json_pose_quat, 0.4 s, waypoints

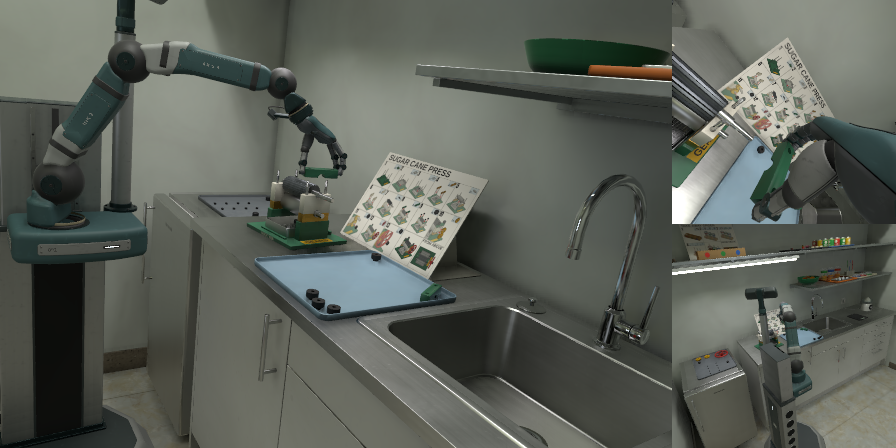R 336 573 1145, 25 -3 -97, 13 99 0, 86, tips 15 -3 125, 21 98 125, 4 99 126. Base. Camera 1531 -193 1371, -79 56 -25, 54 83 12
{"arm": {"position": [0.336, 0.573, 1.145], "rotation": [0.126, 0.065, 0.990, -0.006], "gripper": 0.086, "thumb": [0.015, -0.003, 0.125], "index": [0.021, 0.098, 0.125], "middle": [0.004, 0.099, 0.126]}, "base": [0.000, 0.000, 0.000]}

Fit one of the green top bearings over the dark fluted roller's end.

{"arm": {"position": [0.237, 0.629, 1.126], "rotation": [0.145, -0.044, 0.988, 0.012], "gripper": 0.071, "thumb": [0.017, 0.041, 0.123], "index": [0.020, 0.068, 0.126], "middle": [0.004, 0.084, 0.126]}}
